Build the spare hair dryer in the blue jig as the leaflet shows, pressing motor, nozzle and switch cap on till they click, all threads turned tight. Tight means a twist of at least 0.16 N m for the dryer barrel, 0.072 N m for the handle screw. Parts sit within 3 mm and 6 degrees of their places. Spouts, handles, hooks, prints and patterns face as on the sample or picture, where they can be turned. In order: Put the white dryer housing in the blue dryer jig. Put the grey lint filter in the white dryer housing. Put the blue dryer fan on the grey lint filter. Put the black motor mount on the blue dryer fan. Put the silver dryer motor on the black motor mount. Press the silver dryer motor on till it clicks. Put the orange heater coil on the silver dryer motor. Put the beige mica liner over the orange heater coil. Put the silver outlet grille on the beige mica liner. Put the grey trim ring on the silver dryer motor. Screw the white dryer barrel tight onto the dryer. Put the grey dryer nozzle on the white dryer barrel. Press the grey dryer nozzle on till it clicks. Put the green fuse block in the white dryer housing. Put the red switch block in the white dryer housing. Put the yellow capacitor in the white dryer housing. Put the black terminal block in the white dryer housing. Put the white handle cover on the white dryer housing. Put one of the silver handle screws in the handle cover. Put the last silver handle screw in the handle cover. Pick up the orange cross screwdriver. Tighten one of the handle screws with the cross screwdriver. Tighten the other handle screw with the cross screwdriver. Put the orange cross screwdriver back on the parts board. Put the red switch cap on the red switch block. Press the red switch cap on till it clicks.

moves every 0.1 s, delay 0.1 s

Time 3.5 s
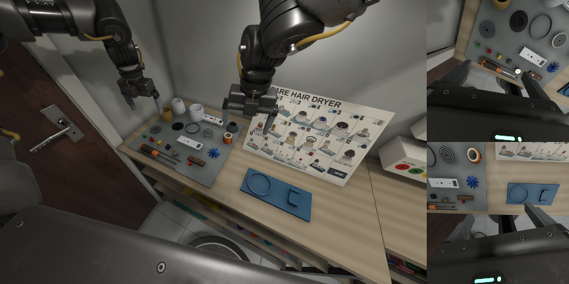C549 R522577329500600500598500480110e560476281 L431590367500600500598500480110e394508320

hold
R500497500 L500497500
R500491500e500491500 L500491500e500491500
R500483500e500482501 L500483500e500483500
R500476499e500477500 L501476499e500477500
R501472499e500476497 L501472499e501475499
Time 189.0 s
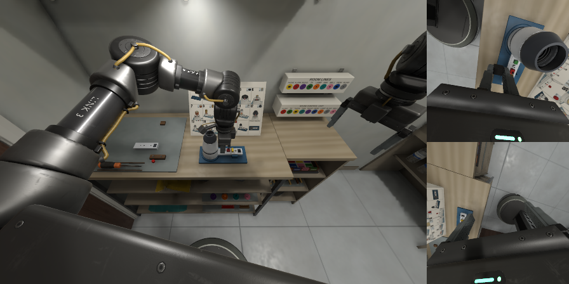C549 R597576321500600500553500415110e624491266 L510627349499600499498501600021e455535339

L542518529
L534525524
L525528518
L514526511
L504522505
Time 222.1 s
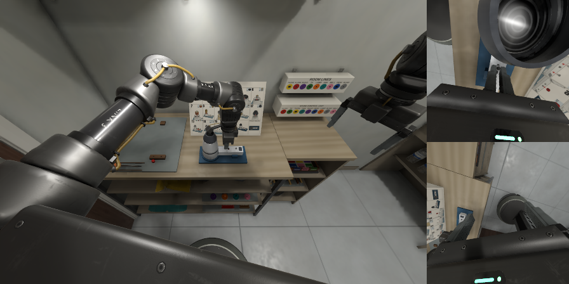C549 R597576321500600500553500415110e624491266 L514641363500600500498500600008e464544338

L500506500
L500506499
L500505500
L500503500
L500500500
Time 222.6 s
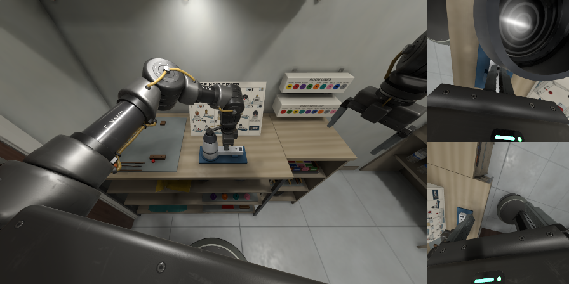C549 R597576321500600500553500415110e624491266 L514644363500600500498500600008e465546338

hold
hold
hold
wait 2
L500500500500500500508
hold
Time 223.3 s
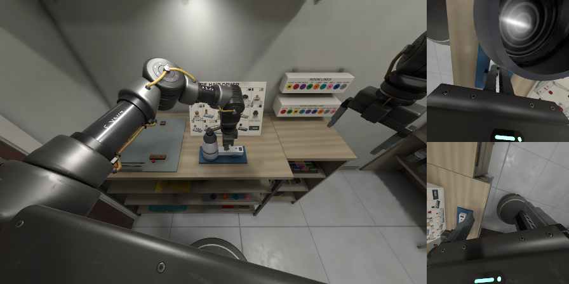C549 R597576321500600500553500415110e624491266 L514644363500600500498500600008e465546338

hold
hold
L500496500
L500489500
L498477500
L494463500
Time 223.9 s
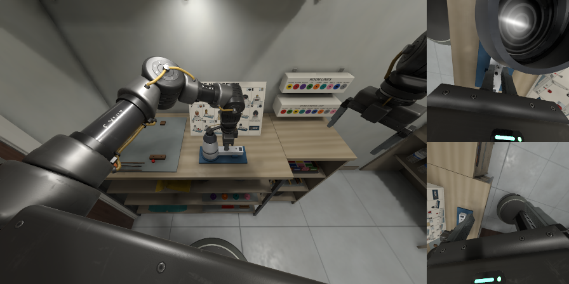C549 R597576321500600500553500415110e624491265 L514642363500600500498500600016e464545338

L488452500
L480449499
L472451498500500500528
L465455498
L459462499
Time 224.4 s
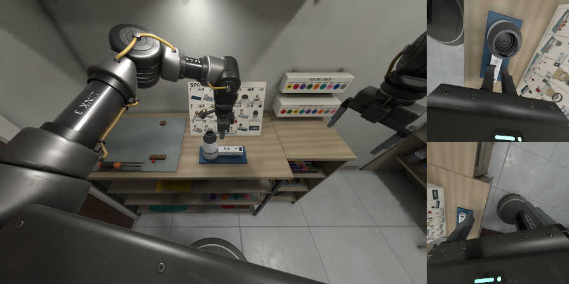C549 R597576321500600500553500415110e624491266 L506619363500600501498499600016e453528338

L453469499
L449477498e453474492
L446486497e452478490
L444496497e451489491
L444507497e451501493
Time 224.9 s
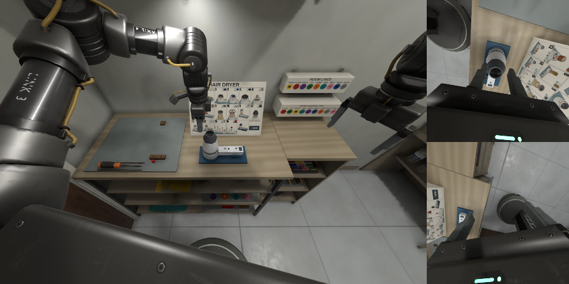C549 R597576321500600500553500415110e624491265 L481604361500600501498499600044e429514335

L445515498
L447520497
L448523496e453519492
L448523494
L448522493
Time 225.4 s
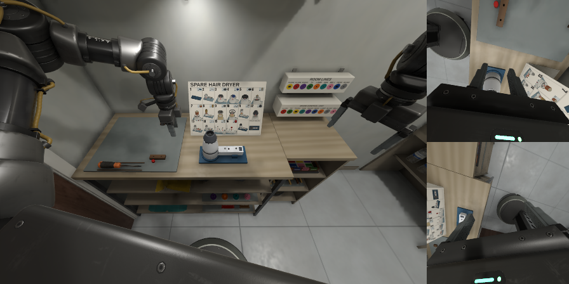C549 R597576321500600500553500415110e624491265 L453611359500600500498500600044e403519330

L447520492
L447518491
L446516490
L445514490e461512474
L445512490e464510472
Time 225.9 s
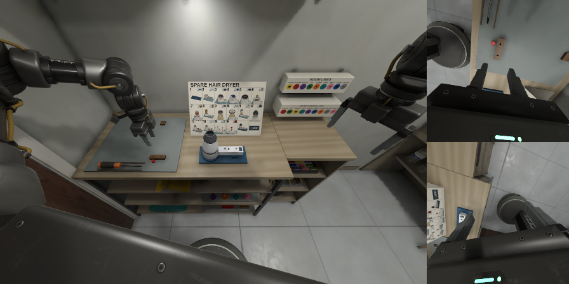C549 R597576321500600500553500415110e624491265 L425622354500600500498500600044e381528320

L446511490
L446511489
L446511489
L445512489
L446513489e475521469
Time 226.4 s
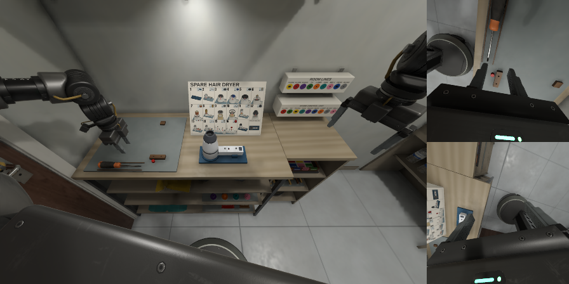C549 R597576321500600500553500415110e624491265 L396628348500600500498500600044e362535304

L446515489e477522469
L448519489
L453524490
L463526492
L478523496
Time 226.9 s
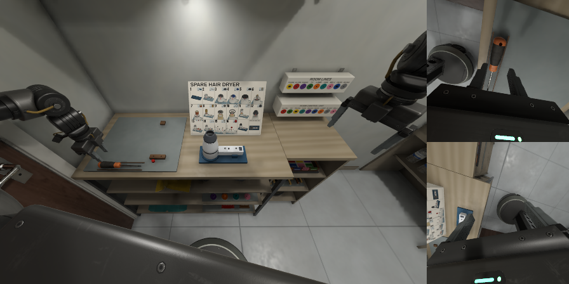C549 R597576321500600500553500415110e624491266 L370637342501600500498500600044e352545289

L491517499e499509500
L498509500
hold
L500499500
hold
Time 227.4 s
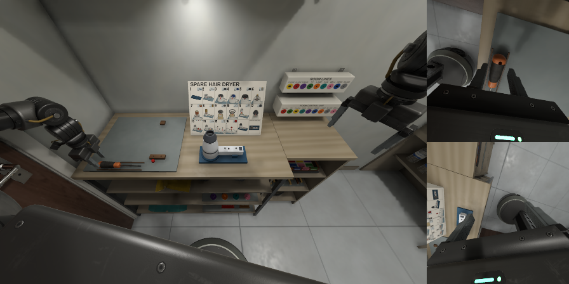C549 R597576321500600500553500415110e624491265 L363644341500600500498500600044e351548288

hold
L501507500500501500500
Re500499500 L501515500e502507504
L501521499
L500521499
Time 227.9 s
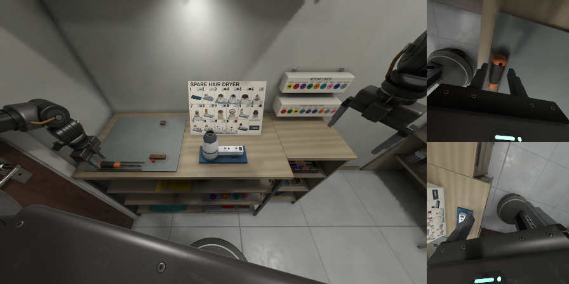C549 R597576321500600500553500415110e624491265 L363647341500600500499500600044e352549289

L500515500
L500507500
L500502500
hold
hold
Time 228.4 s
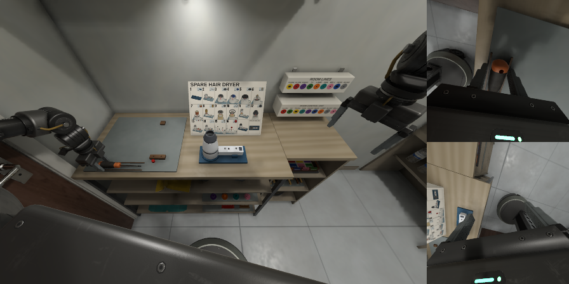C549 R597576321500600500553500415110e624491265 L363654341500600500499500600044e353552290

L500500500500500500460
L500500500500500500460
L501500500500500500460
L501500500500500500463
hold
L500500500
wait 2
L500492500
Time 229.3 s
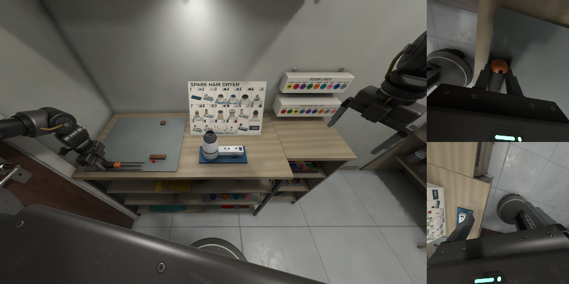C549 R597576321500600500553500415110e624491265 L364654341500600500499500600032e353552291

L502482500
L511473502500500501500
L522467504500500502500
L535468507499500503500
L545472509499500504500
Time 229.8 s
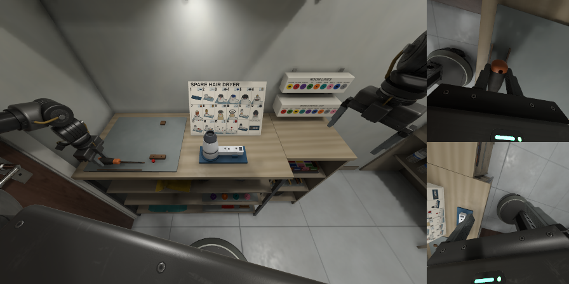C549 R597576321500600500553500415110e624491266 L368644342498600501499499600032e352549290

L551477510500500506500
L552481510500500507500
L552484509499500508500e535479544
L553485509499500509500e546474549
L553486510500500510500e555471549
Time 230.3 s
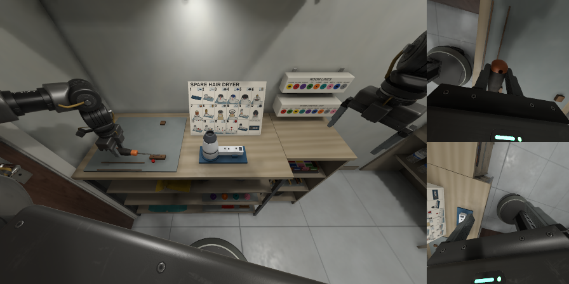C549 R597576321500600500553500415110e624491265 L393633347487599500498500600032e364542307

L553488510500500510500e564470546
L553489511500500511500e573472543
L551493510500500511500e579477537
L551501510500500510500e579489531
L548510509500500508500
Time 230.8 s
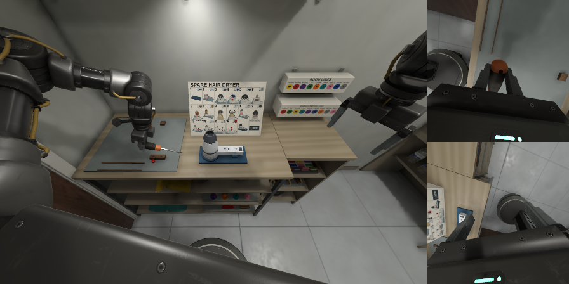C549 R597576321500600500553500415110e624491265 L420627353468595499498500600032e398528331

L535519506500500505500
L521523504500500502500
L508521501
L504516500
L504510500
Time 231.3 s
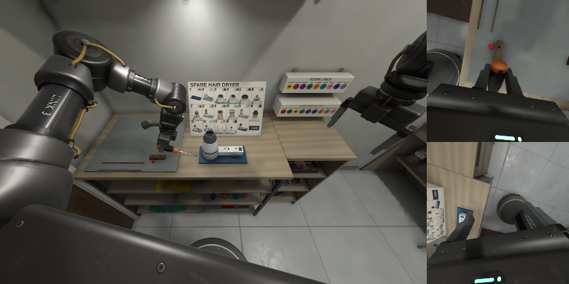C549 R597576321500600500553500415110e624491265 L436636356459591499498500600032e421534339

L506506500
L507502500
L506499500
L506496500500500499500
L507493500500500497500
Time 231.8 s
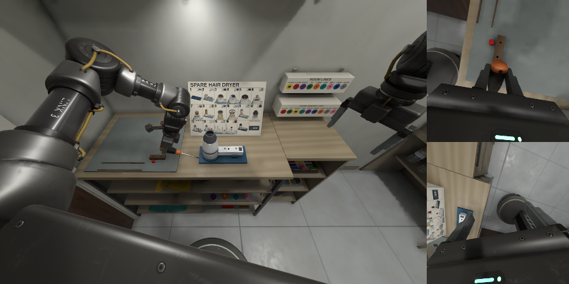C549 R597576321500600500553500415110e624491265 L438639356459591499498500600032e424537340

L509490500500500495500
L511488500500500495500
L514486501501499494500
L517484501501499493500
L519483501501499492500
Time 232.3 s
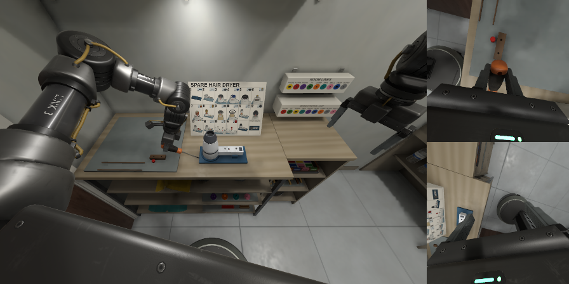C549 R597576321500600500553500415110e624491266 L442634356463593499499501600032e423533339

L520483501501499492500
L520484501501499492500
L522484501501499492500
L523485501500500491500
L524487501500500491500
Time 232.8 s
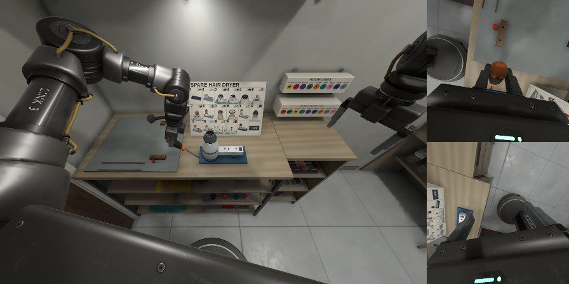C549 R597576321500600500553500415110e624491266 L451626356473596499498500600032e421527338

L525488500500500491500
L526489500500500491500
L527491500500501491500e500493498
L527492500500501491500
L527493499499500491500
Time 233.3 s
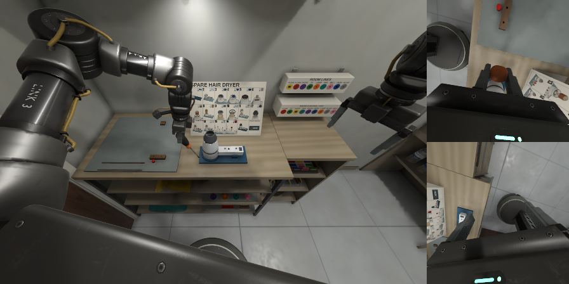C549 R597576321500600500553500415110e624491266 L462620357484599500498500600032e423524337

L527495500499500491500
L525496500500501491500
L522498499500501492500
L519499499500500493500
L516499500500500494500
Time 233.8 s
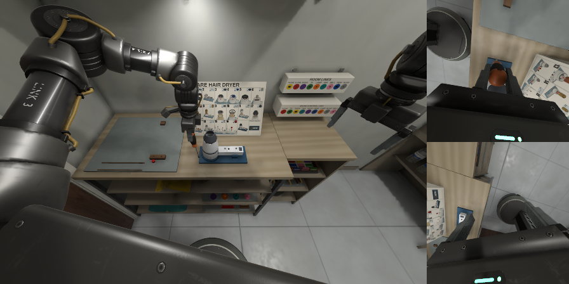C549 R597576321500600500553500415110e624491266 L474617357494600500498500600031e425523337

L512499500
L508500500499500496500
L505500500
hold
L503500499
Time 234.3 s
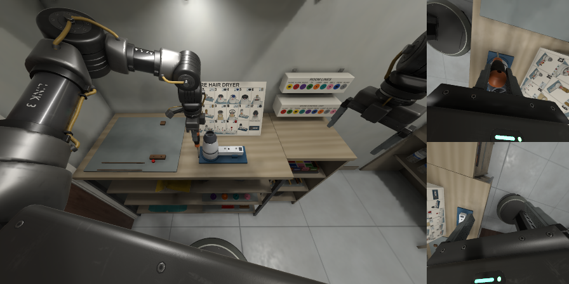C549 R597576321500600500553500415110e624491266 L478617357498600500498500600031e426524338

hold
hold
hold
L500495499
L499490499500500497500
L500483496500496498500
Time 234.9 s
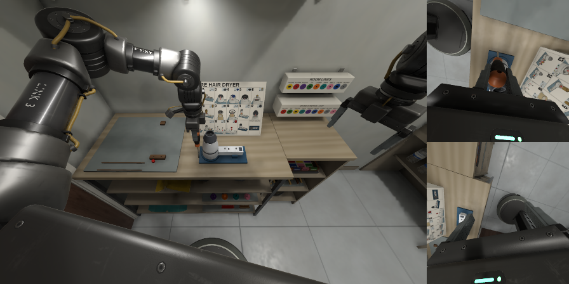C549 R597576321500600500553500415110e624491265 L478616357499600500498500600031e426524337

L504480493500492500500
L509482489500487500500
L513485486500484500500e509486496
L514487484500482500500e512482495
L514487483499481500500e513484495
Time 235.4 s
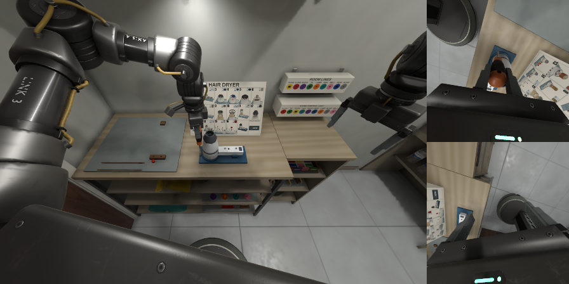C549 R597576321500600500553500415110e624491265 L482607352500600500478500597031e426518336

L515487483499481500500e511491497
L516486483500481500500
L517484483500481500500
L518483484500481500500e515485494
L518482488500482500500e517480491
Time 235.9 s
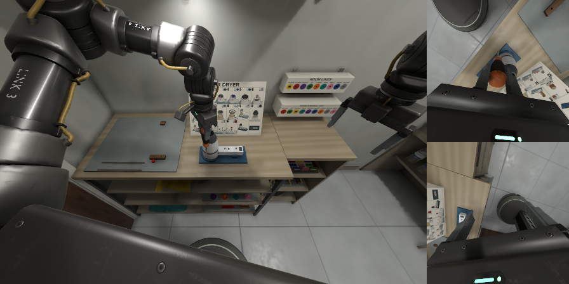C549 R597576321500600500553500415110e624491265 L491600343500600500446500584031e432512334

L518481493500481500500e517482491
L518480500499481500500
L518481507500482500500
L517484514500482500500e519490494
L517487519500481500500e521489492
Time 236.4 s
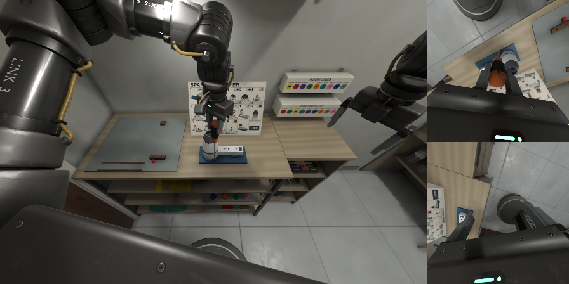C549 R597576321500600500553500415110e624491265 L500590343500600500421500561031e440505330

L516490522500481500500e521494494
L515493522501481500500e521501497
L514498523501481500500e521506500
L514502522500481500500
L513507521500482500500
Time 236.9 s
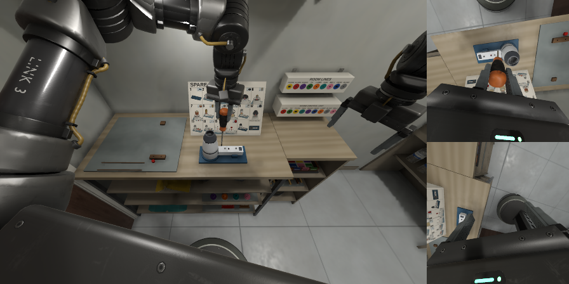C549 R597576321500600500553500415110e624491266 L508587355500600500405500531031e451503328

L513511520501482500500e521511501
L510514515501486500500e516508500
L506513508500490500500e510507501
L502509504500482500500e503508503
L500503502500469500500e499507503
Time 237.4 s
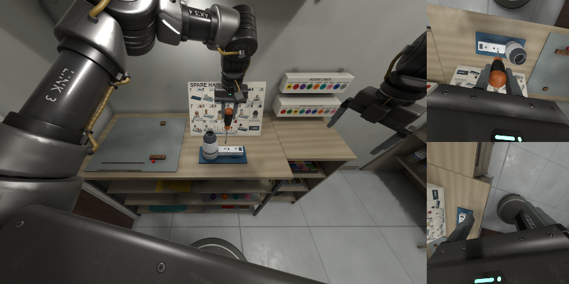C549 R597576321500600500553500415110e624491266 L513593362500600499400500504031e461509329

L499500500500456500500e499504502
L500499500500448500500e499501500
L500499500500444500500e500498499
L500499500500443500500e500499500
L500499500500443500500e501500500
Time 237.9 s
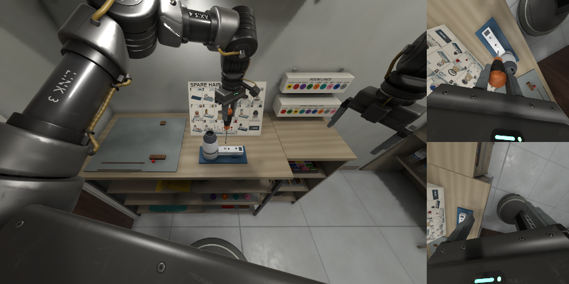C549 R597576321500600500553500415110e624491266 L513593363500600500433500426031e461510330

L500500500500443500500e501501500
L499500500500443500500e500500500
L500499500500445500500e500500500
L499499500500455500500e500500500
L500500500499467500500
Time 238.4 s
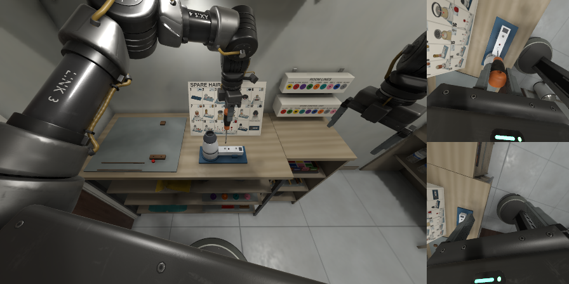C549 R597576321500600500553500415110e624491265 L513593363500600500526500403031e461510330

L499500500500481500500
L500500500500493500500
hold
hold
hold
hold
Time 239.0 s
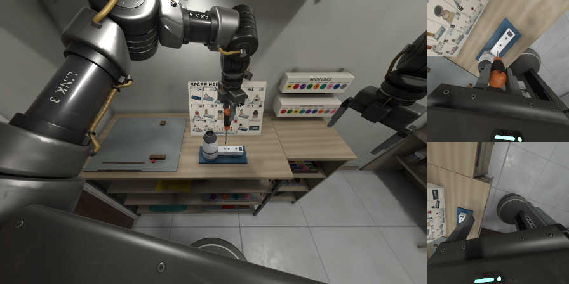C549 R597576321500600500553500415110e624491265 L513593363500600500548500412031e461511330

hold
L499504500
L499509499
L499515499
L499519500
L500518500
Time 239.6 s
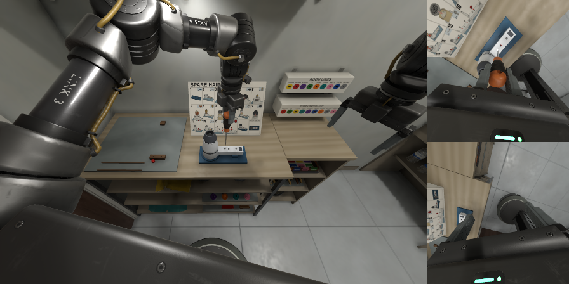C549 R597576321500600500553500415110e624491266 L513598363500600500547500412031e460513332

L500513500
L500508499
L499504499
hold
hold
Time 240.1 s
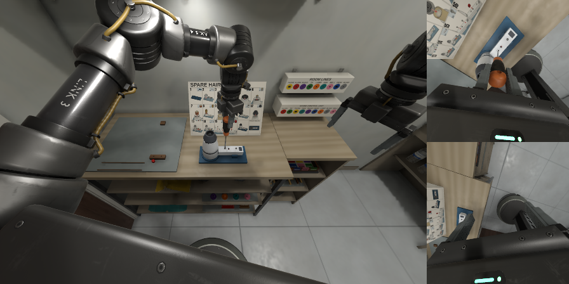C549 R597576321500600500553500415110e624491266 L513602363500600501547501412031e460517333

hold
L500504500499508500500e502498499
L500504500500519500500e503495498
L501504500500534500500e504493496
L501504500500546500500
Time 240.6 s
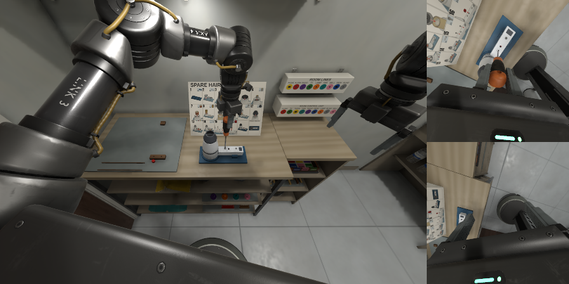C549 R597576321500600500553500415110e624491266 L513603363500600500531500405031e460516333

L501504500500552500500
L501504500500554500500
L500504500500554500500
L500504500500554500500
L500504500500554500500e502499499
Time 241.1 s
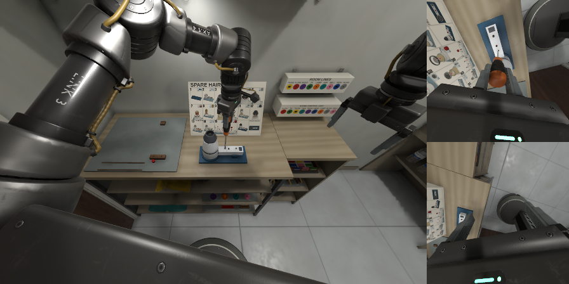C549 R597576321500600500553500415110e624491266 L513602363500600500443500418031e462511330

L501504500500553500500e501501500
L500504501500553500500e500502501
L500503500500554500500e499502502
L500503500500554499500
L500503500500554499500e499501501
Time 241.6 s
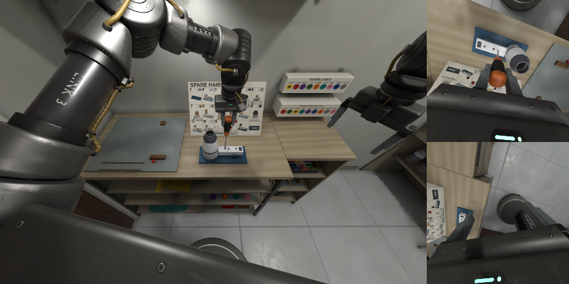C549 R597576321500600500553500415110e624491266 L513603363499600500400499499031e463510329

L500503500500554499500e498503502
L500503500500554499500e498503502
L500503501500554499500e498502502
L500503500500553499500e499502502
L500503500500553499500e499502502
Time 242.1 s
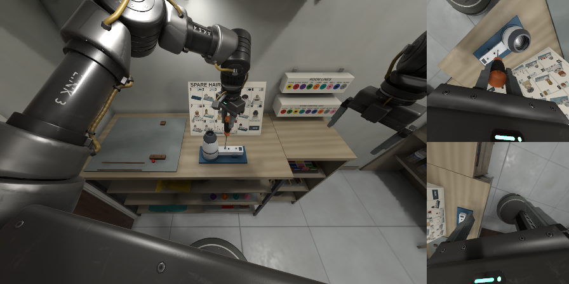C549 R597576321500600500553500415110e624491266 L513603363500600500443500582031e463510329

L500503500500553499500e499502502
L501503501500554499500e499502501
L501503500500554500500e500502501
L501503500500554499500e499501501
L500503500500554499500e498501502
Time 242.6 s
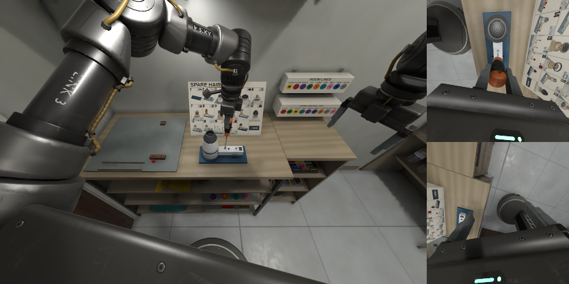C549 R597576321500600500553500415110e624491266 L513603363499600501534500594031e463510329

L500503501499551499500
L500503501499547499500e501498499
L501503500500530500500
L501503499500511500500
hold
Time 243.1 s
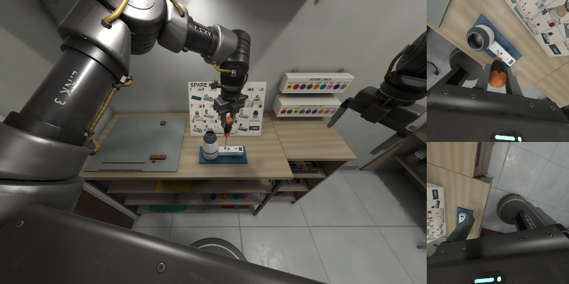C549 R597576321500600500553500415110e624491266 L513603363499600501588500548031e464508328

hold
L500499500
L500496500499499499500
L500494500499491499500
L500495500500479499500
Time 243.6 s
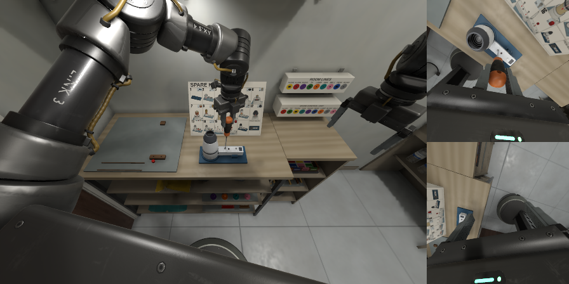C549 R597576321500600500553500415110e624491265 L513602363500600500587500549031e464508328

L499498500500465500500
L499500499500454500500
L500500500500449500500
L500500500500448500500
L500500500500448500500
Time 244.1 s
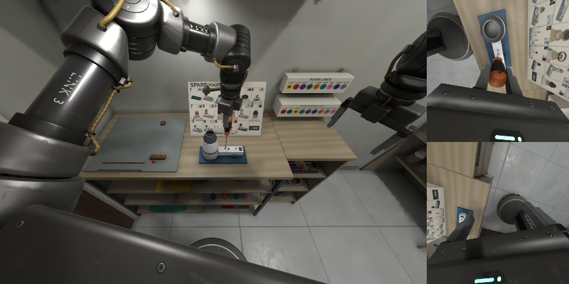C549 R597576321500600500553500415110e624491265 L512601363500600500531500595031e461511330

L500499499500447500500
L500499499500446500500
L500500500499447500500e501505502
L500500500499447500500e503499499
L500500500500446501500e502499499
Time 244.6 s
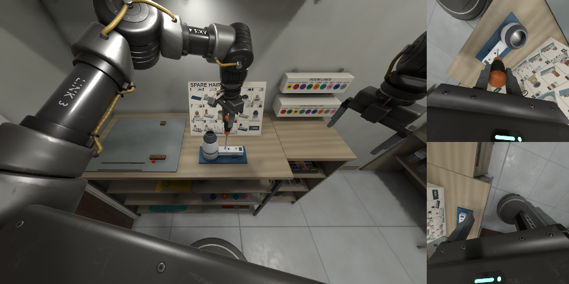C549 R597576321500600500553500415110e624491265 L512602363500600500440501580031e460517333

L501499499500447500500e501498499
L501499500500448500500
L500499500500448500500e501500500
L500500500500447500500e501498499
L500500500500447500500e500500500
